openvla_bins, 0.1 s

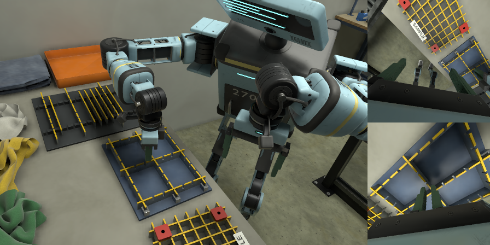R -115 105 928, -11 80 60, -10 -60 79, 13. L 157 93 683, -10 79 61, -90 -33 28, 110. Base. Camera 730, 10 -79 -61

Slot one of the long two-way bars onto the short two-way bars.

119 118 140 126 140 136 31 128 128 128 128 128 128 255 128 128 128
